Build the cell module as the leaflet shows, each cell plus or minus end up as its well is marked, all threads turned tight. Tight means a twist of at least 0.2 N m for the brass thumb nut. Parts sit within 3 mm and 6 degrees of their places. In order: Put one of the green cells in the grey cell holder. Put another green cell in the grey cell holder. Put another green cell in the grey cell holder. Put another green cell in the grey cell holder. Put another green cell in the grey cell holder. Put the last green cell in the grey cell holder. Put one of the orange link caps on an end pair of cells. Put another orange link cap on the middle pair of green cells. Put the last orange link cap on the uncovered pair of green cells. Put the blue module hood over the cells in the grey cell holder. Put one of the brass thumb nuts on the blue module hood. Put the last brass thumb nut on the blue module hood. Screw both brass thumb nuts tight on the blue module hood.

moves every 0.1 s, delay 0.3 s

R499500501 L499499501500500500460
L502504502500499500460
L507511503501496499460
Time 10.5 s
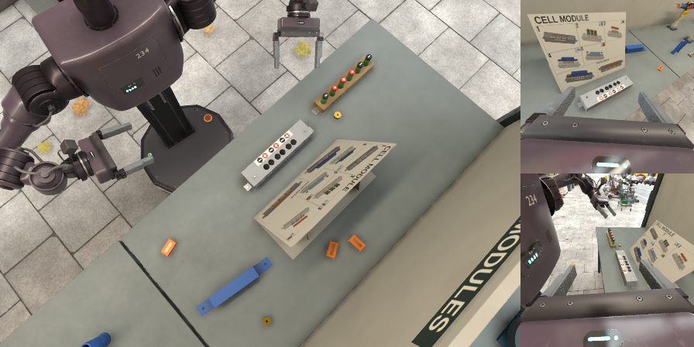C576 R424700321579532552559484421110e310721308 L526715383500556417402485489110e469698488

L515522505502493498500
L522533507503490498460
L527541508504487497460e498503500
L529544510505486496460e500506499
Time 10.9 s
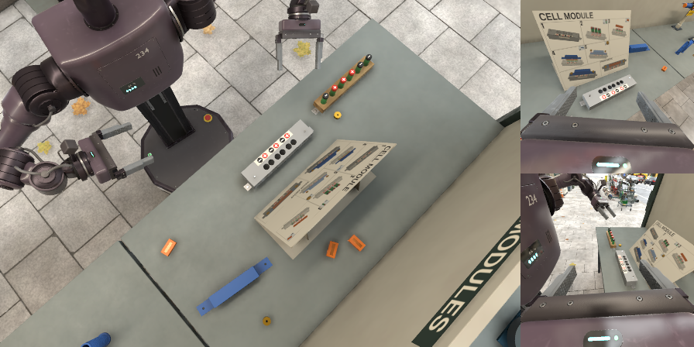C576 R424700321579533552559484421110e310721308 L528719383504556417402486485098e468697488

L530544511505485496473
L530545510505485497500
L529544510505486497500e508506498
L528542510504486497500e509508497
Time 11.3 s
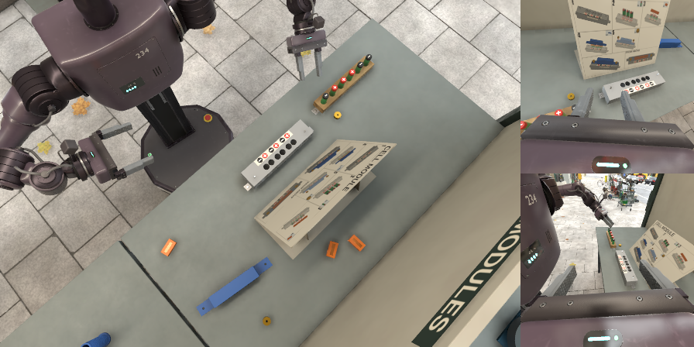C576 R424700321579533552559484421110e310721308 L541737387522561424406491466040e467698488

L523534509503489497500e509506497
L515523506503492498500e508505497
L508512503502495499500
hold
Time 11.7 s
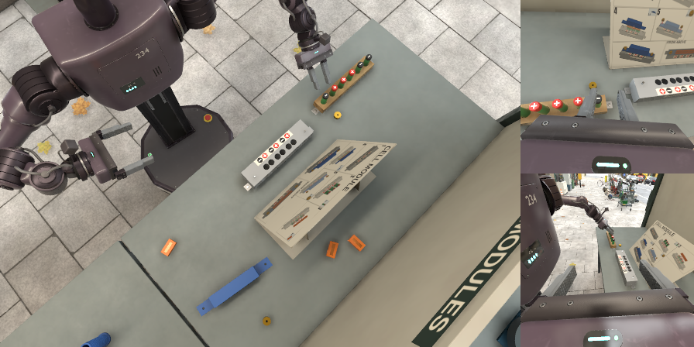C576 R424700321579533552559484421110e310721308 L554757391539565434415497447035e471700487

hold
hold
hold
R499499500
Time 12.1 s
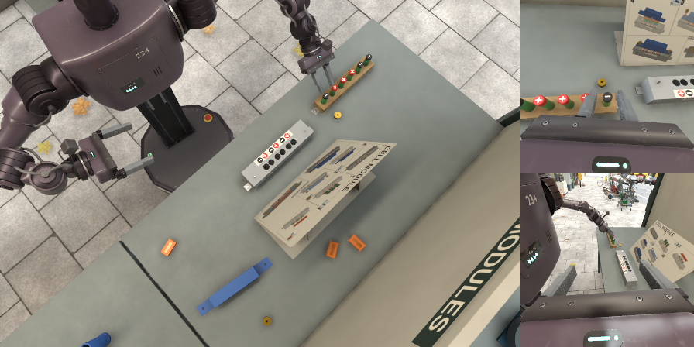C576 R424700321579533552559484421110e310721308 L557762392544565438419500442035e473702486

L499498501
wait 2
L499501500
L500513497
L501524494
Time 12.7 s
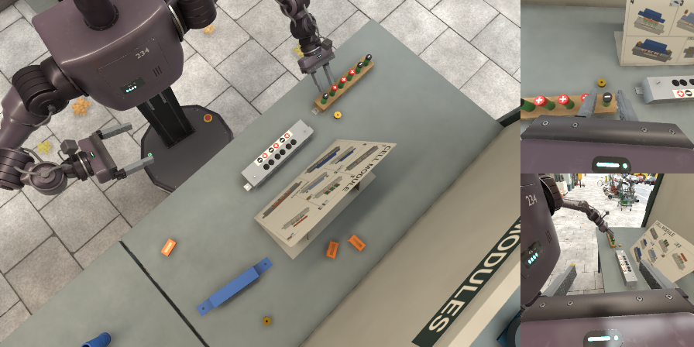C576 R424700321579533552559484421110e310721308 L557761393544565438419500442035e473702486

L502525493e509507497
L502521496500500499500e507509496
L501513498
L499506499
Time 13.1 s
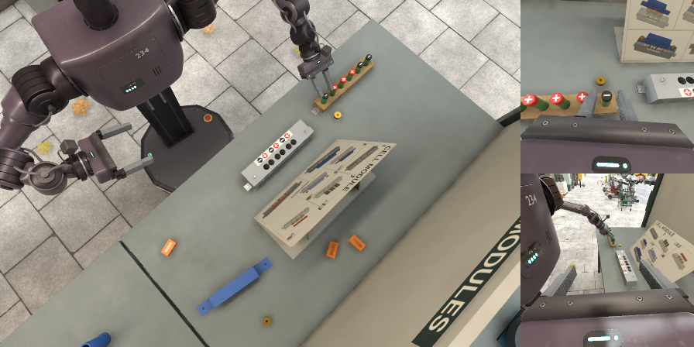C576 R424700321579533552559484421110e310721308 L558768391544566438418500442035e475702485

hold
hold
L499499500500500500466
hold
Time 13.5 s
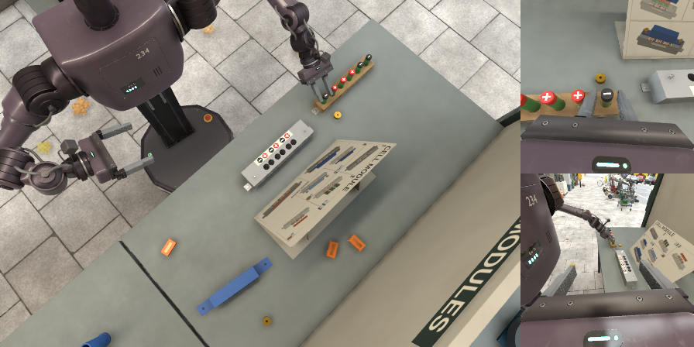C576 R424700321579533552559484421110e310721308 L558774389544565438419500442035e478705484

hold
hold
hold
hold
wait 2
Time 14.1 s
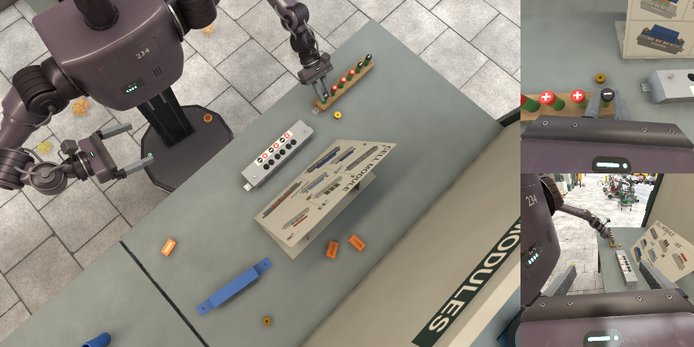C576 R424700321579533552559484421110e310721308 L558774389544565438419500442020e478705484

L499493501
L499484501
L498472500499501500500
L494464498499502500500e493495503
L485467493500505500500e493496503
L476475488500510500500e495497502
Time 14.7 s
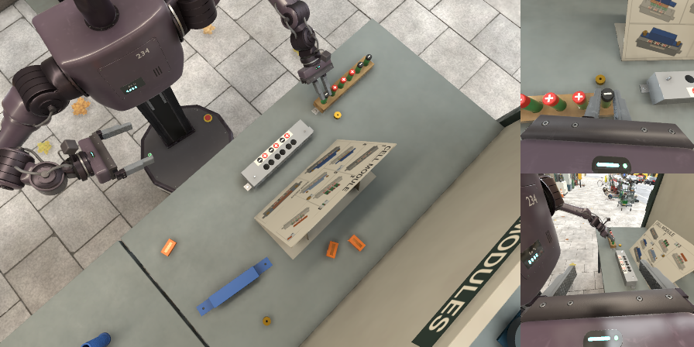C576 R424700321579533552559484421110e310721308 L558771390544565438419500442020e477704485

L467486483500514500500e496497502
L461495480500517500500e500495501
L458499479500519500500e503495500
L457499479500519500500e504496500
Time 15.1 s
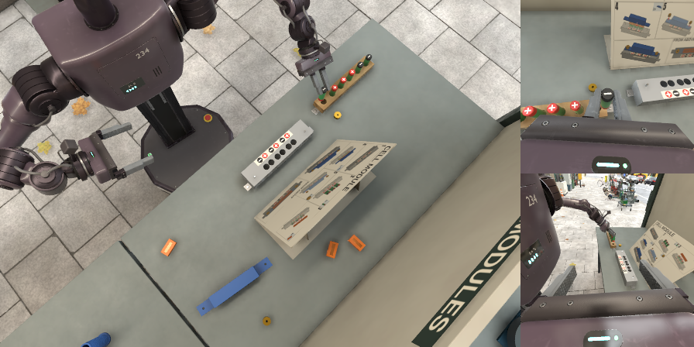C576 R424700321579533552559484421110e310721308 L554758387540565435415500447020e474701486

L456499479500518500500e508495498
L458499477499518500500e512496497
L463499472499519500500e524498492
L469499467500519500500e538497485
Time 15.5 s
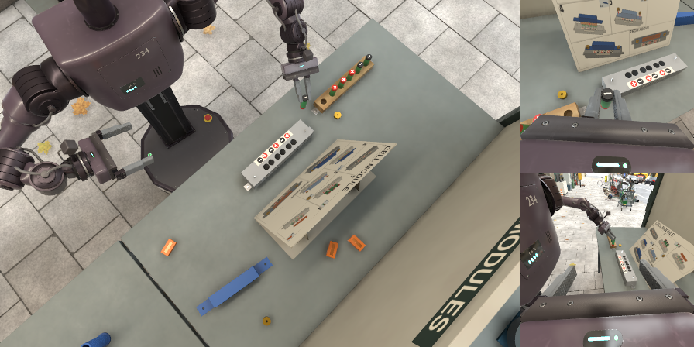C576 R424700321579533552559484421110e310721308 L534756377519565427403500475020e475699486

L475499461500519500500e549495477
L480499456500518500500e555494468
L482498454500518500500
L482498454500518500500
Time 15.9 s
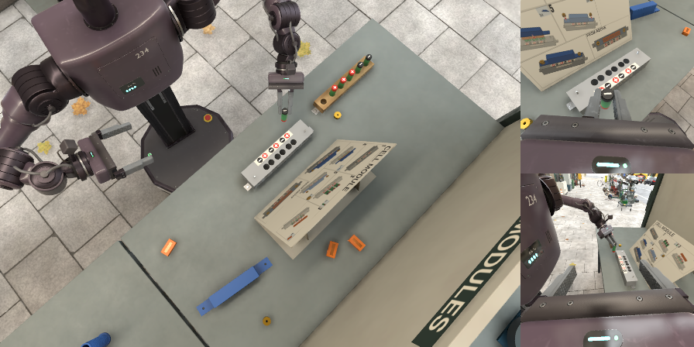C576 R424700321579533552559484421110e310721308 L518756364498565424400500503020e486698483

L482499455500518500500
L483500457500517500500
L485503465499514500500
L489506474499511500500
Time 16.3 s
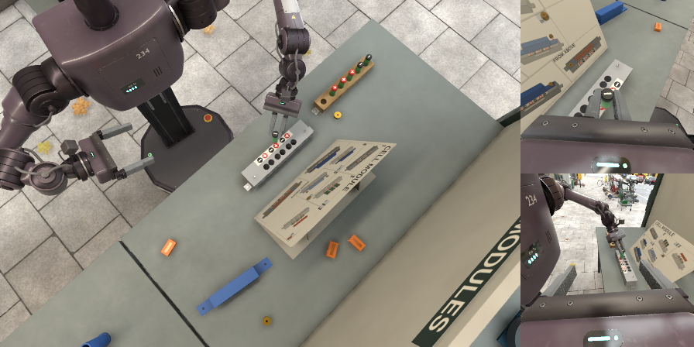C576 R424700321579533552559484421110e310721308 L510756343476565428405500531020e510693465

L494506486500506500500
L497506495500502499500
L499507500
L499508501499500500500
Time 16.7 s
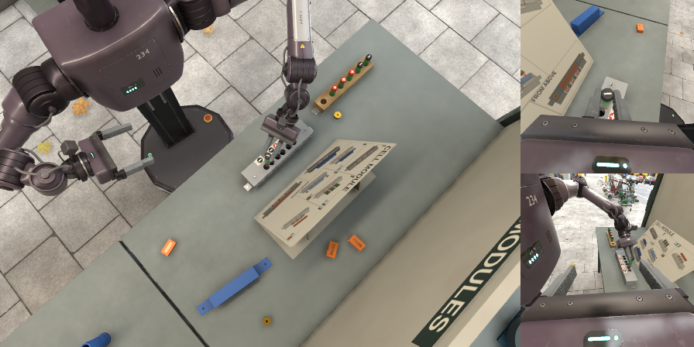C576 R424700321579533552559484420110e310721308 L504758327460565435415500552020e524687444

L499505501
L500501501
hold
hold
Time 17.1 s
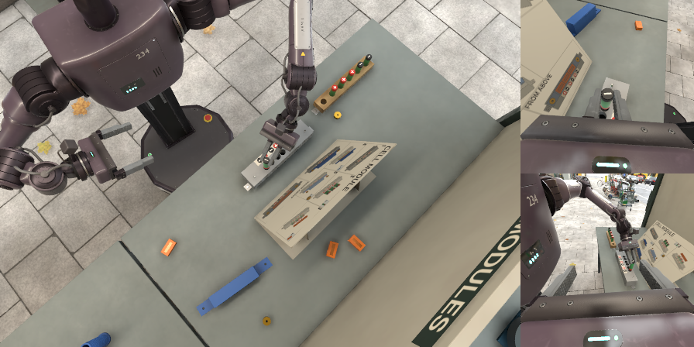C576 R424700321579533552559484421110e310722308 L503761325459565436416500554020e525687441

L499501501
L500503501
L500506501
L499509501
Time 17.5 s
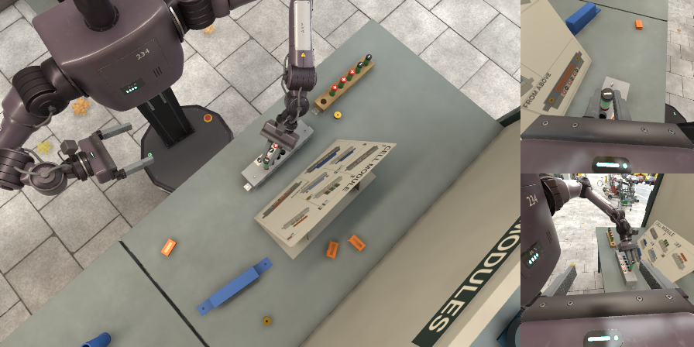C576 R424700321579533552559484421110e310721308 L504762325459565436416500554020e525687441

L499515501
L499520500
L499518501
L500513501
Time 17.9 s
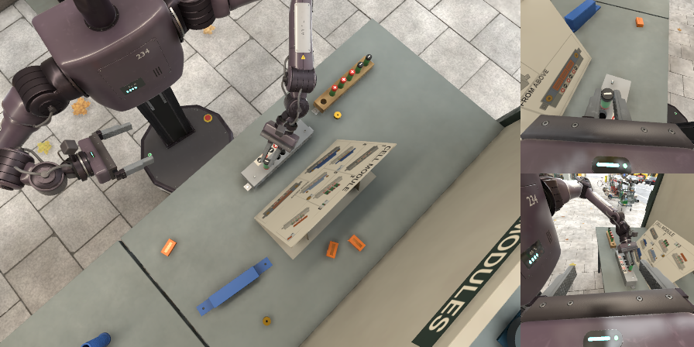C576 R424700321579533552559484421110e310721308 L504766326459565436416500554020e526688440

L499507501
L499502501
L499501501501500500500
hold
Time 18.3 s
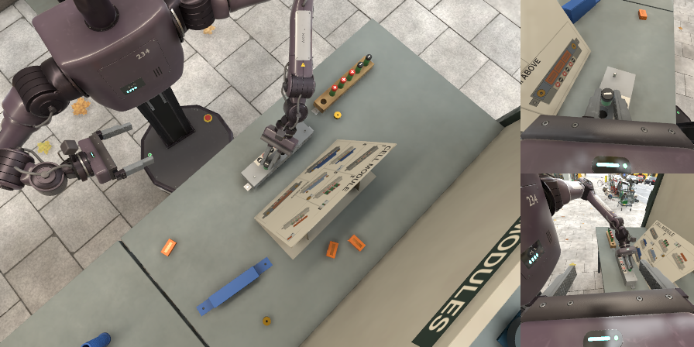C576 R424700321579533552559484421110e310721308 L504773325459565436416500554020e527689437

hold
L499501501500500500514
hold
hold
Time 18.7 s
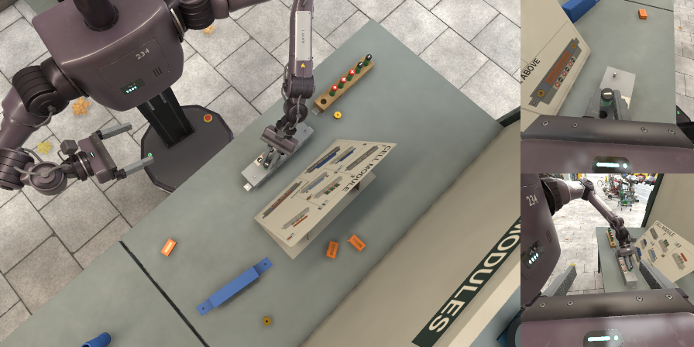C576 R424700321579532552559484421110e310721308 L504773325459565436416500554020e527689436

L499501501
L500498501
L500492501
L499485501
L499478502500498500500
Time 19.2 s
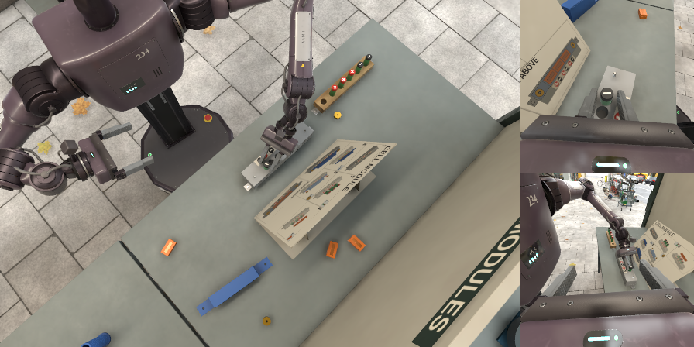C576 R424700321579533552559484421110e310721308 L504774325459565436416500554034e527689436

L499473503500496500500
L499476505500492500500
L500483507501488500500
L500490509501485500500
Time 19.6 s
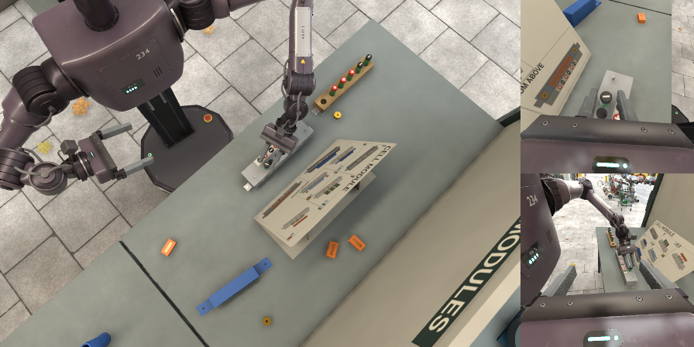C576 R424700321579533552559484421110e310722308 L504768326460565435415500553034e526688439

L500494510500483500500
L500496511500482500500
L501496511501482500500
L501497510501484500500
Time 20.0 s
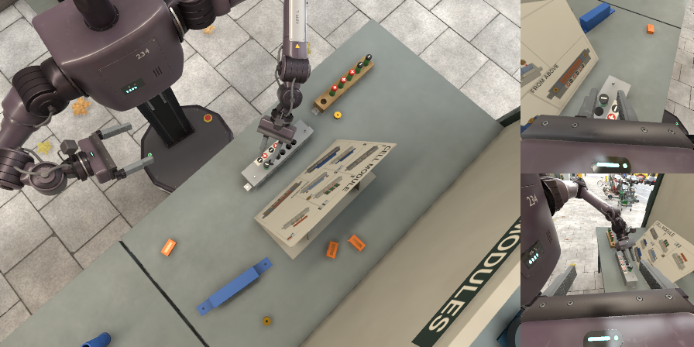C576 R424700321579532552559484421110e310722308 L504760328472566430407500537034e522689449

L500497509500486500500
L500498507500490500500
L500498505500493500500
hold
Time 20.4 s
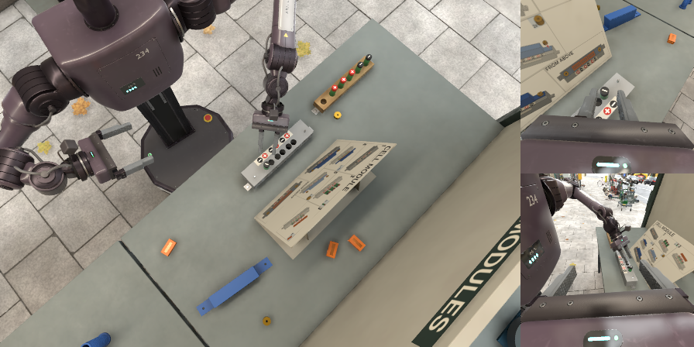C576 R424700321579532552559484421110e310721308 L504758333491566426401499511034e517690457

hold
hold
R499498501 L499499501
R499494501e500494500 L499494501e501495499
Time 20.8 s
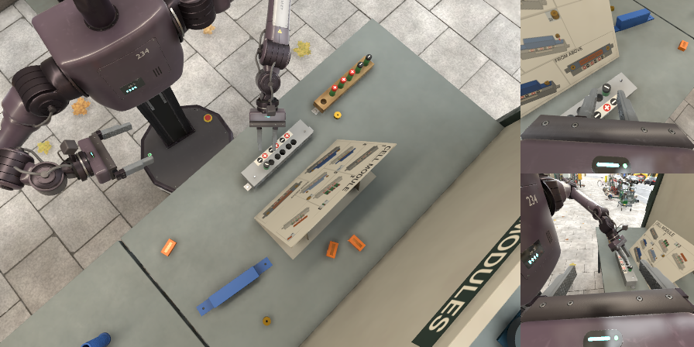C576 R424700321579532552559484421110e310721308 L505758335500566425400499499034e516690459

R499489501e500488500 L499488501e501489498
R499484502e499483500 L499483501e502483498
R499479502e500480498 L499479501e501482499
R499475501e500478497 L499475501e500482500
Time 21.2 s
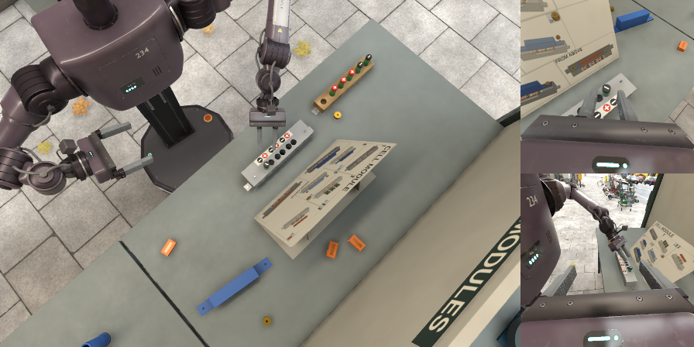C576 R424698321579532552559484421110e311720308 L505756335500566425400499500034e515690459

R499478500e500479498 L500477500500500500500e501482499
R499481500e500480500 L499481501e501482498
R499481501e500480501 L500481500e501480498
R499478501e500478500 L500478501e501478498
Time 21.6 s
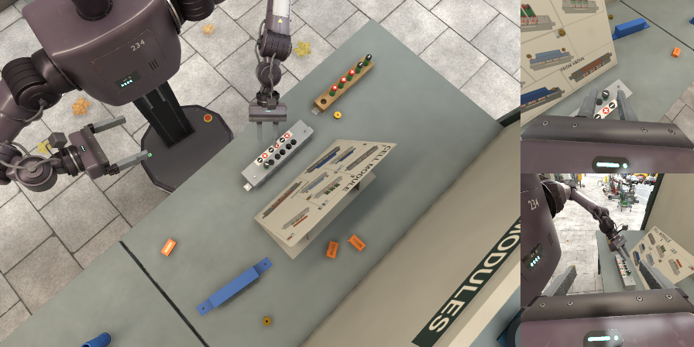C576 R424688321579533552559484421110e311712307 L504746335500566425400499500034e515682460

R499477501e499477499 L499477501e501477499
R499480501e499479500 L499480501e501479498
R499481501e500480500 L499481501e501480498
R499480501e500479500 L499479500e501480498
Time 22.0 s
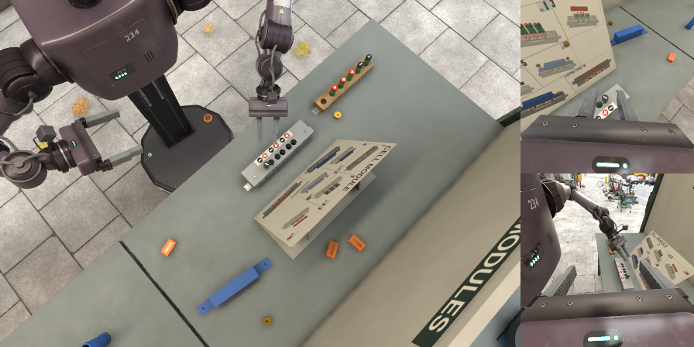C576 R424679321579532552559484421110e311703307 L505737335499566425400499500034e515673460

R499478501e499478499 L499478501e501479499
R499480501e499480499 L499480501e501480499
R499483501e500482500 L499483501e501483498
R499482501e500481501 L500481500e501482498
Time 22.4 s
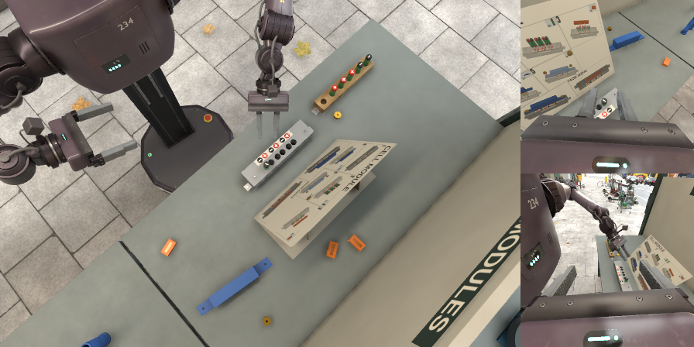C576 R424670321579533552559484421110e311694307 L505728335500566425400499500034e515664460

R499479501e500478500 L500478501e501479499
R499478501e499478500 L499479501e501478499
R498481501e499479501 L498481501e502479498
R498485501e499482503 L499485501e502479497
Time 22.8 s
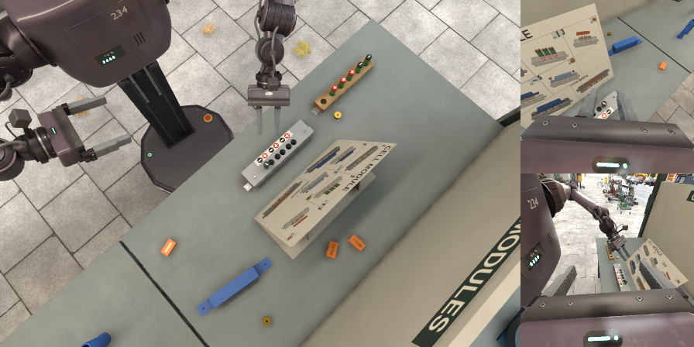C576 R424661321579532552559484421110e311685307 L505719335499566425400499500034e515655460

R499490501e500487502 L499490501e503485497
hold
L500498501
hold
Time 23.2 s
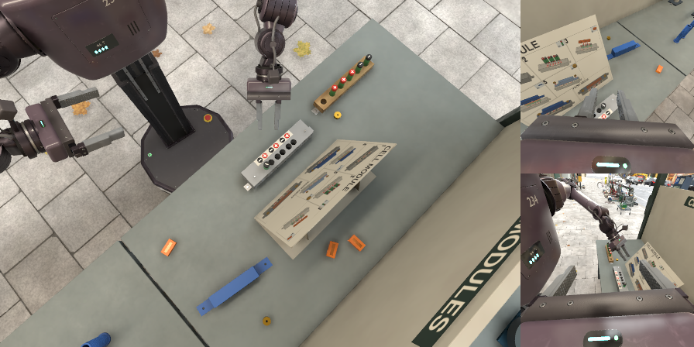C576 R424654321579533552559484421110e310676308 L504712335499566425400499500034e515646459

hold
hold
B500502499
B498508498
R500499502 B496517496
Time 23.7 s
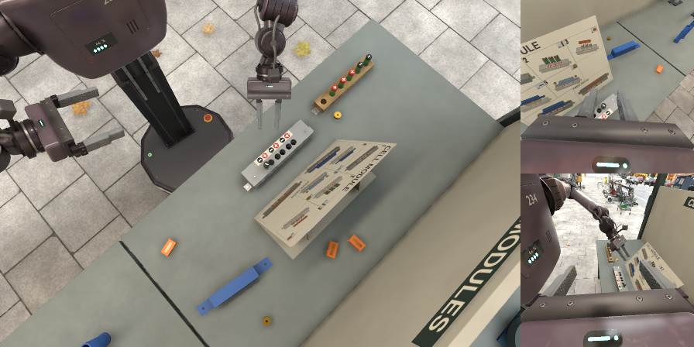C576 R424654321579533552559484421110e311675308 L505712335499566425400499500034e515645459

B495525494
B494533491
B492541489
B491547488
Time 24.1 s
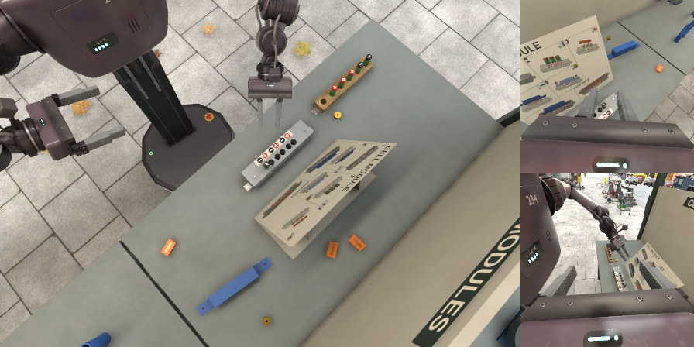C576 R424654321579532552558484420110e312675312 L505711335499567425400499500034e518645461

B490551487
B490555486
B489558485
B489558484
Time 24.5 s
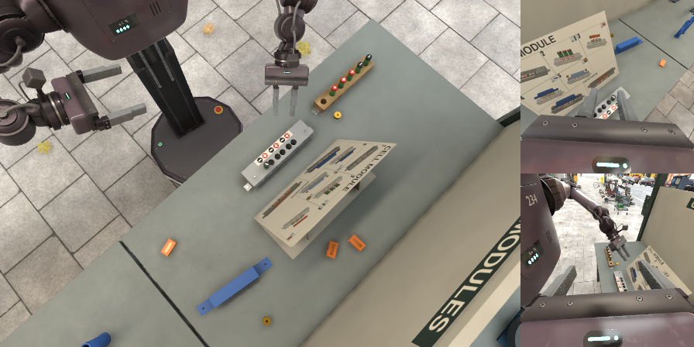C576 R436653335581532549556484418110e322675327 L517712346497566425400499504034e533645470

B489558484
B489557485
B489555486
B490551487
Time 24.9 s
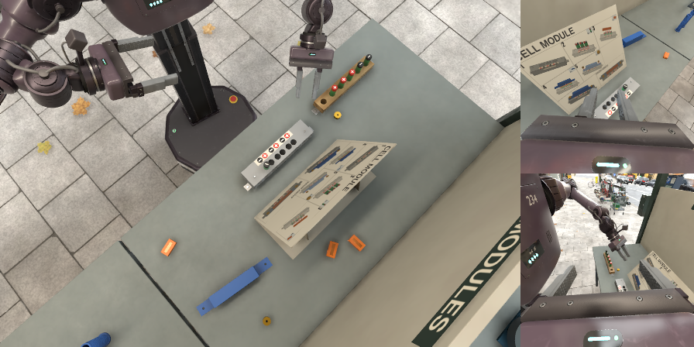C576 R452653352583532545552484416110e337675349 L533712359493566426400499508034e554645482

B492546488
B493540489
B493533491
B494525494
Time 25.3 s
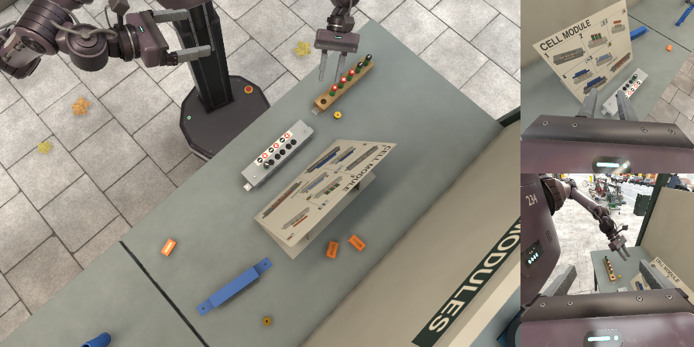C576 R468653368585533541548484414110e353675370 L549712372490566426401499513034e576645493

B497517496
B499508498
hold
hold
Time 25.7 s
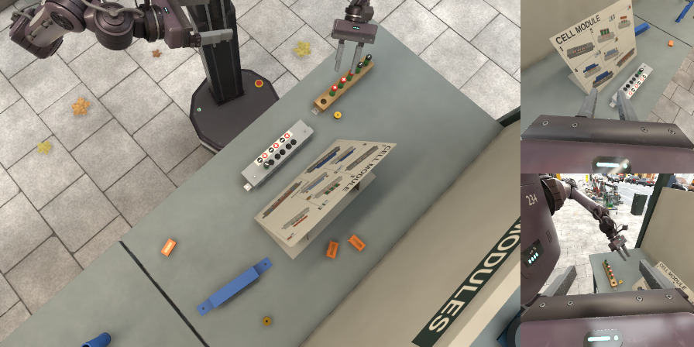C576 R478653377586533539545484412110e363675382 L560712378487566426401499516034e589644499

hold
hold
hold
hold
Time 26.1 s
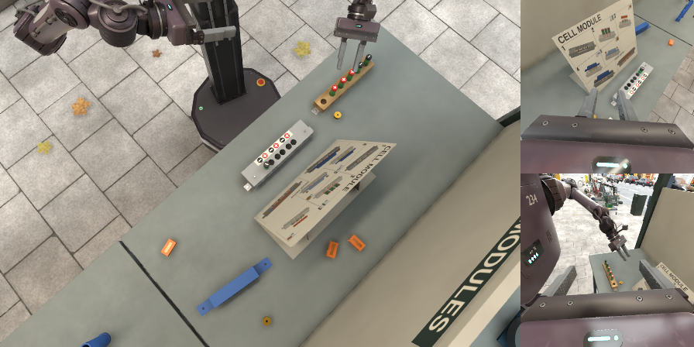C576 R479653378586532539545484412110e365675384 L560712379487566426401499516034e591644499

hold
hold
hold
L499500501
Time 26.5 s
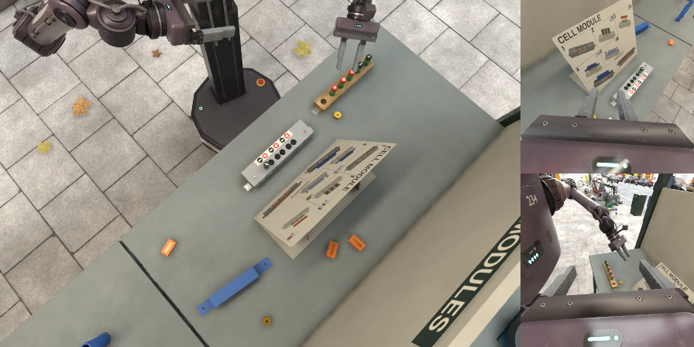C576 R479653378586533538545484412110e365675384 L560711379487566426401499516034e591645500

L500503503500498500500
L500508505500494500500
L501516507500490500500
L502522509500486500500
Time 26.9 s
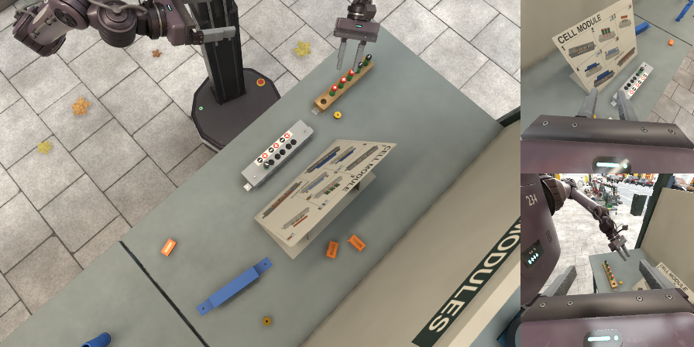C576 R479653378586532539545484412110e365675384 L560712379487566426401499516034e591645500

L502527511501483500500
L502529512501482500500
L503530512500481500500e510506474
Re501500498 L503530513500481499500e509515472
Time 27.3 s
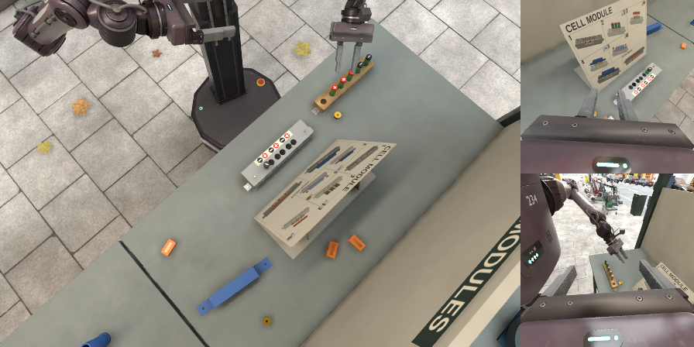C576 R479653378586533539545484412110e365675384 L561717381496566425400499504034e592645499

L502529513500481499500
L502533516501479500500
L502533516501480500500e501535465
L503529513500481500500e496538467
